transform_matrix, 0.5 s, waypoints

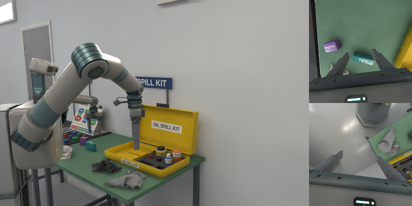R 505 -133 322, 0 0 -100, 0 100 0, 128. L 226 782 133, 0 -1 -100, 86 -52 0, 85. Base. Camera 436 -1297 697, 14 98 -16, 99 -14 -1
right matrix: -1.000 0.001 -0.002 0.505 0.001 1.000 -0.001 -0.133 0.002 -0.001 -1.000 0.322; gripper: 0.128
left matrix: 0.518 0.856 0.000 0.226 0.856 -0.518 -0.007 0.782 -0.006 0.003 -1.000 0.133; gripper: 0.085
base: 0.000 0.000 0.000

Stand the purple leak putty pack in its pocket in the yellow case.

right matrix: -1.000 0.001 -0.001 0.505 0.001 1.000 -0.001 -0.133 0.001 -0.001 -1.000 0.323
left matrix: 0.448 0.894 0.001 0.124 0.894 -0.448 -0.002 0.879 -0.001 0.002 -1.000 0.127; gripper: 0.089
